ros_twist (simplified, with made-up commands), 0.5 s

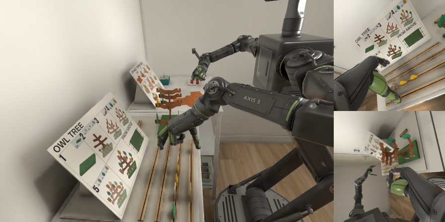R 343 -207 270, -36 92 18, 68 39 -62, 0, tips 33 78 95, 29 110 122, 5 40 64, -10 37 59, -22 37 55. L 419 326 176, 6 1 -100, -99 -8 -6, 96, tips 15 12 123, 24 -106 124, 6 -107 126, -10 -40 66, -22 -39 60. Base. Camera 353 830 554, 18 -88 -44, -98 -16 -7

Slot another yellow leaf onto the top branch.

right_twist: {linear: {x: -0.002, y: 0.008, z: 0.002}, angular: {x: 0.00, y: 0.00, z: 0.00}}
right_gripper: {position: 0.000}
right_thumb: {thumb_x: 0.000, thumb_y: 0.000, thumb_z: 0.000}
right_index: {index_x: 0.000, index_y: 0.000, index_z: 0.000}
right_middle: {middle_x: 0.000, middle_y: 0.000, middle_z: 0.000}
right_ring: {ring_x: 0.000, ring_y: 0.000, ring_z: 0.000}
right_little: {little_x: 0.000, little_y: 0.000, little_z: 0.000}
left_twist: {linear: {x: -0.001, y: 0.007, z: -0.002}, angular: {x: 0.00, y: 0.00, z: 0.00}}
left_gripper: {position: 0.096}
left_thumb: {thumb_x: 0.000, thumb_y: 0.000, thumb_z: 0.000}
left_index: {index_x: 0.000, index_y: 0.000, index_z: 0.000}
left_middle: {middle_x: 0.000, middle_y: 0.000, middle_z: 0.000}
left_ring: {ring_x: 0.000, ring_y: 0.000, ring_z: 0.000}
left_little: {little_x: 0.000, little_y: 0.000, little_z: 0.000}
cmd_vel: {linear: {x: -0.005, y: -0.072}, angular: {z: -0.082}}
